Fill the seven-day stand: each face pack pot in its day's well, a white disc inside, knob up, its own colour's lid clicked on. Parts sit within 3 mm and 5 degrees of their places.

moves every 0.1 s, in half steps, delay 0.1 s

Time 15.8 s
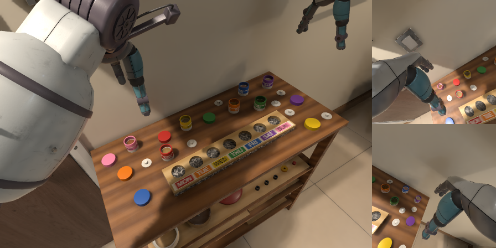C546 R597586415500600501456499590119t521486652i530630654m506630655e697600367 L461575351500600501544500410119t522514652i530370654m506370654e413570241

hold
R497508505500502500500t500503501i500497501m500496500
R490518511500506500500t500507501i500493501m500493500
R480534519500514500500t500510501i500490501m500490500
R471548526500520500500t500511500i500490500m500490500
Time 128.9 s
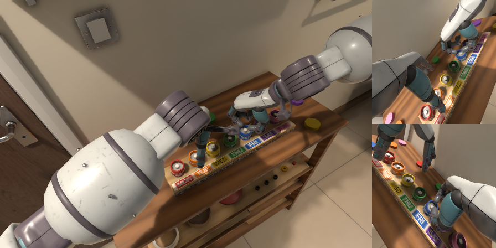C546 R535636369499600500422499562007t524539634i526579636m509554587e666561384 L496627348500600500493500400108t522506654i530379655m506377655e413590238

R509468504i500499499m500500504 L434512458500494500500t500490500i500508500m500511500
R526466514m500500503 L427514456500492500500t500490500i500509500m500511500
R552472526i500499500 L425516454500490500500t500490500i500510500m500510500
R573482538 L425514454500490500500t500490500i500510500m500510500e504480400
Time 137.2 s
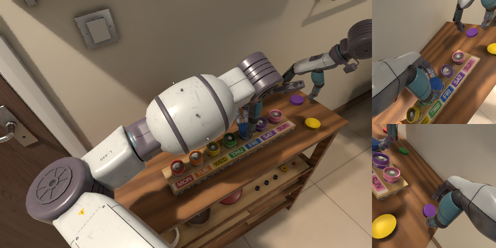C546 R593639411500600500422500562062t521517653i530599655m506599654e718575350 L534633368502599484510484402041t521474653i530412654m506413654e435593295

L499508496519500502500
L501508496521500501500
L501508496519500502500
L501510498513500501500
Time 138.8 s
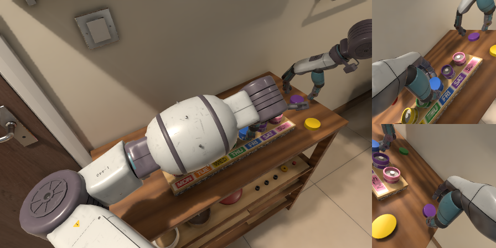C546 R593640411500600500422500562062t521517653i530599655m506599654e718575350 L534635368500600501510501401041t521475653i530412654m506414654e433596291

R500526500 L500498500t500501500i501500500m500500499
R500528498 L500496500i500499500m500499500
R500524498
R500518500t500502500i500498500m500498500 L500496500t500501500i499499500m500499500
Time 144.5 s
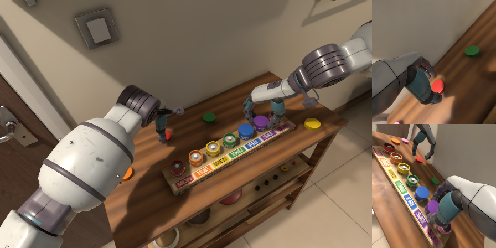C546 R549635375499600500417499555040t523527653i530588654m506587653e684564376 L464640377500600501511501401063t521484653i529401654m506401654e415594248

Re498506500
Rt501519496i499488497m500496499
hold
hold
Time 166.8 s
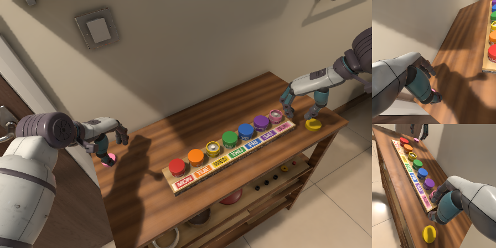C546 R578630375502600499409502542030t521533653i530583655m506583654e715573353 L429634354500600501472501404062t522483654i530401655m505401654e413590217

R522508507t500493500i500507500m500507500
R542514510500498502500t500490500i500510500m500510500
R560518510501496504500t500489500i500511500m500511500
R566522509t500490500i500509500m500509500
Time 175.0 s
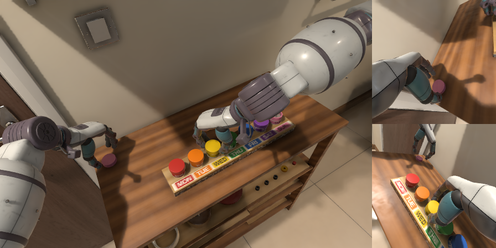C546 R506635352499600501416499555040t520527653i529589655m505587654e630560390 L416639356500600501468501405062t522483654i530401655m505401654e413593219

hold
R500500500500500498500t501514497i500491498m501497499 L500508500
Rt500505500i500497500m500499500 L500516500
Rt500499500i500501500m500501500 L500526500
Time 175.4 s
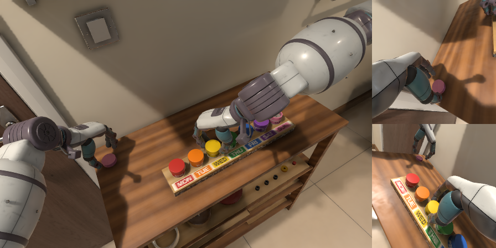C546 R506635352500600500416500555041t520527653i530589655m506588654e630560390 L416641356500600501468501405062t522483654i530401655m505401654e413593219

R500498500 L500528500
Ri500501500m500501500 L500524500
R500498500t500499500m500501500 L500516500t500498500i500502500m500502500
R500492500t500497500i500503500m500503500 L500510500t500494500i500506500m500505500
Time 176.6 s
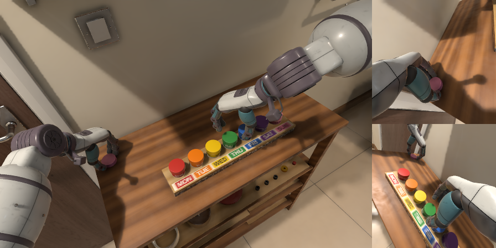C546 R527625361499600501416499555062t521516653i530599655m505599654e657556385 L416646356500600501468501405042t521475653i530412655m506413654e413595219

R594500539 L507482502
R596502538 L524470505
R598500538e613522448 L545462508500498500500
R598500538e613522441 L573464511502496500500
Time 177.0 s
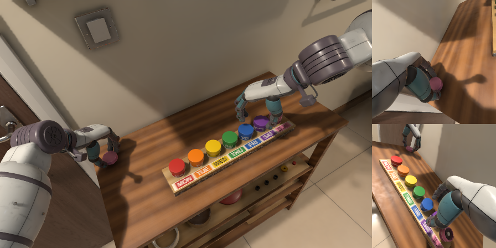C546 R546625369499600501416499555062t521516653i530599655m505599654e682561377 L421641357500600501468501405041t521474653i531412655m506414654e413594220

R596500538e608524437 L594470514502496500500
R596500538e601528432 L605476516504494499500
R596500538e594528428 L609486517504494499500
R596500538e589530425 L609486517504494499500e500500525
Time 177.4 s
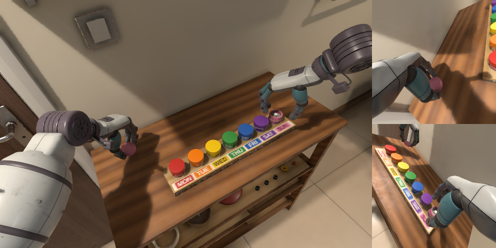C546 R566625377499600501416499555062t521516653i530599655m505599654e704567363 L441636360500600504472503404041t521474653i531412655m506414654e413593223

R594500539e583534426 L609488517504494499500e500496535
R596498538e574532422 L608482519504492499500
R595502536e566534424 L611492516503492497500
R582500533 L607486517506492499500
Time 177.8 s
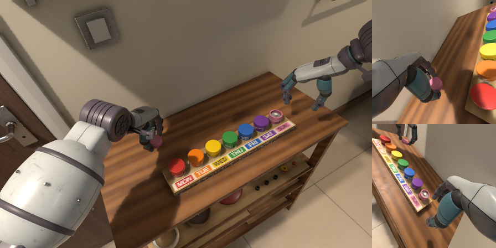C546 R586625385499600501416499555062t521516653i530599655m505599654e720574346 L464633364500600506478506403041t521474653i531412655m506414654e413593231

R566500527 L607488515506492499500
R546500520 L609488517504492499500
R530502513 L609488517504492499500
R514502507 L609488517506492499500t503480496e517510580
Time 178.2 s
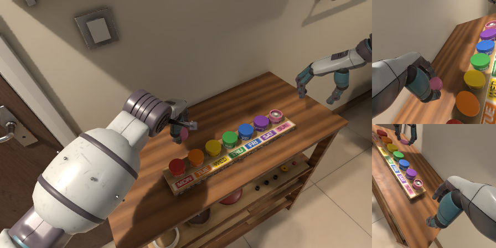C546 R596625389499600501416499555062t521516653i530599655m505599654e727578338 L486631368500600509484509402041t521474653i531412655m506414654e415596245

L609488517506492499500e521508585
L609486517506492499500e527508592
L609488517504492499500e535508601
L609486517504492499500
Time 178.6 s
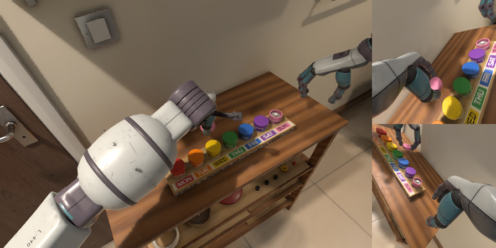C546 R597625389500600501416499555062t521516653i530599655m505599654e727578338 L509628371501599513490513401041t522474653i531412655m506414654e420598263

L609486517504492499500
L609488517506492501500e553506607
L609488517506494501500e561502607
L611486514504494499500e569502607
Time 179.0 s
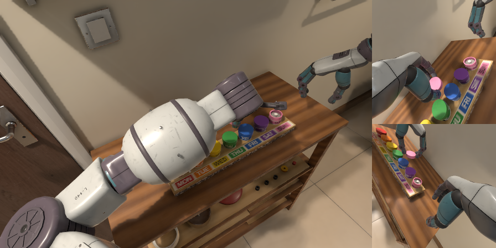C546 R597625389500600501416500555062t521516653i530599655m505599654e727578338 L531625375500599517495517401041t522474653i531412655m506414654e430599285

L609488515504494499500e575500603
L609490517504494499500e582498601
L605496518504494501500e585498595
L588508514e574504575
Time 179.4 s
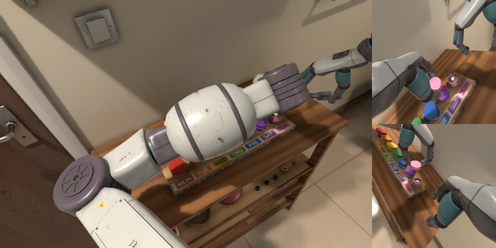C546 R597625389500600501416500555062t521516653i530599655m505599654e727578338 L554623379500598519500519402041t522474653i531412655m506414654e446599306

L564520509502498500500e553512547
L534524504
L515522501
L504516499
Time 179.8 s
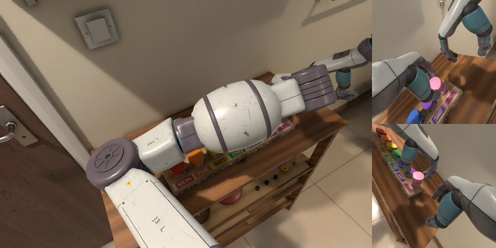C546 R597625389500600501416499555062t521516653i530599655m505599654e727578338 L563628380500598519501519402041t522474653i531412655m506414654e453602313

L500510500
L500506500
Lt504480496i499514497
hold
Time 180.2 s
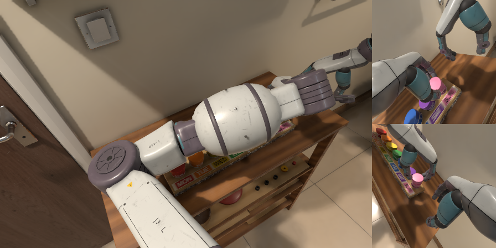C546 R597625389500600501416499555062t521516653i530599655m505599654e727578338 L563629380500598519501519402041t522474653i531412655m506414654e453603313

L500500500500498500500
hold
hold
hold
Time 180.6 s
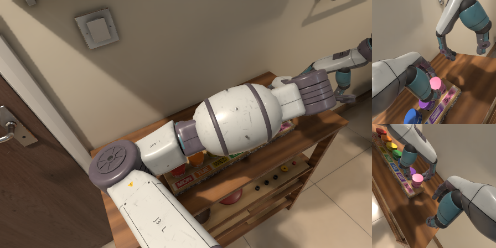C546 R597625389500600501416499555062t521516653i530599655m505599654e727578338 L563629380500598519502519402041t523474653i530412655m506415654e454603313

L498504500
L496508501
L497512503t501480496
L499512502
L501508506
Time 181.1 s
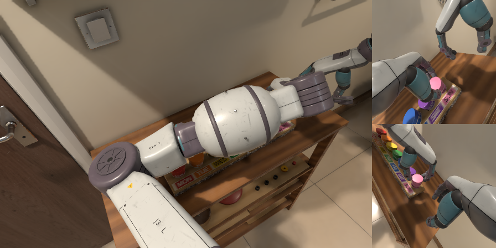C546 R597625389500600501416499555062t521516653i530599655m505599654e727578338 L562631381500598519502519402041t523474653i530412655m506414654e453604312

L500504510
L500504510498500500500
L499506506494500501500
L499506504488500501500
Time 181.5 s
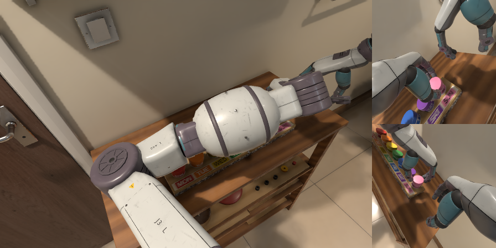C546 R597625389500600501416499555062t521516653i530599655m505599654e727578338 L562632382499598517502517402041t523474653i530412655m506414654e454605313

L499506504482500500500e506486509
L501506504479500499500
L501508504479500499500
L500510502484500500500
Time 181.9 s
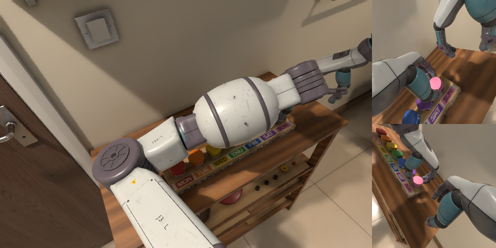C546 R597625389500600501416499555062t521516653i530599655m505599654e727577338 L562634383500600504502504400041t523474653i530412655m506414654e456603315

L500510502
L500512500
L500514500
L500518500
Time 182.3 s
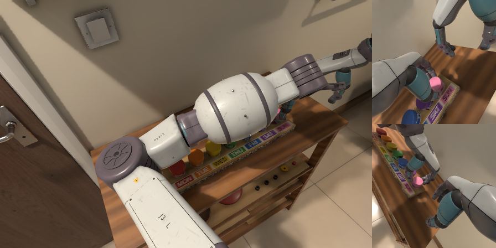C546 R597625389500600501416499555062t521516653i530599655m505599654e727577338 L562635383500600501502501400041t522474653i530412655m506414654e457603315

L500522500
L500500502
L500500500t501481496
hold
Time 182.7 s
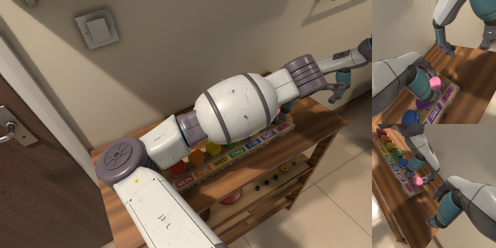C546 R597626389500600501416499555062t521516653i530599655m505599654e727578338 L562635383500600500502500400041t522474653i530412655m506414654e457603315

hold
hold
hold
L500502498t501483497i499513498
L500500498t500492499i500506499m500502500
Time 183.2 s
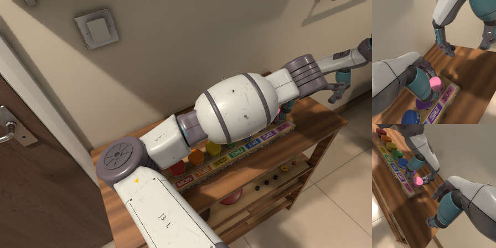C546 R597625389500600501416499555062t521516653i530599655m505599654e727578338 L562634383500600500502500400041t522474653i530411655m506414654e457603315

L500498498t500501500i500501500m501500500
L500496500i500499500m500499500
hold
L500496500t500500499i500499500m500499500
L500492500t500501500i500498500m500498500
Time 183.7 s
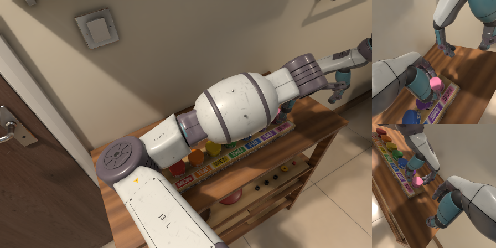C546 R597625389500600501416499555062t521516653i530599655m505599654e727578338 L562634383500600500502500400045t522476653i530410655m506413654e457603315

L500482498t500505500i500494500m500493500
L506468490t500508500i500491499m500490500
L511456479t500506500m500491500
L518450465e507468513
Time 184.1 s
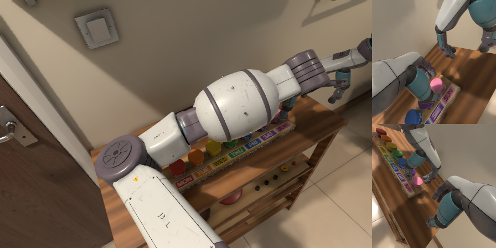C546 R597625389500600501416499555062t521516653i530599655m505599654e727577338 L563629381500600501502501400058t522482653i530403655m506404654e457601317

L524450455e510466514
L527454450e514470517
L527456450e519474518
L525458451e514462517
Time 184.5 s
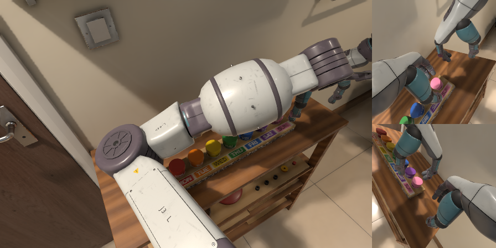C546 R597626389500600501416499555062t521516653i530599655m505599654e727578338 L568619372500600501502501400063t522484653i530400654m506401654e460594320

L525460453e510434514
L520470464e504438509
L513480478
L506492490
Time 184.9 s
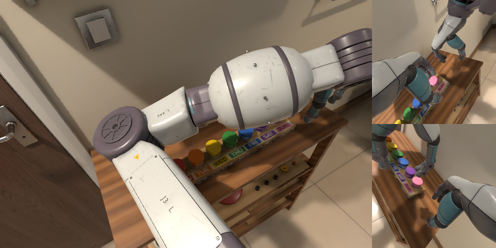C546 R597625389500600501416499555062t521516653i530599655m505599654e727577338 L573612364499600501502501400063t522484653i530400654m506401654e461584322

hold
hold
hold
hold
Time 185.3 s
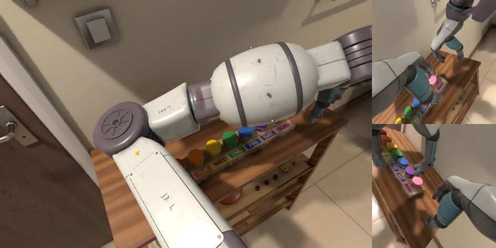C546 R597626389500600501416499555062t521516653i530599655m505599654e727577338 L573612363499600501502501400063t522484653i530400654m506401654e462584322

hold
hold
hold
hold
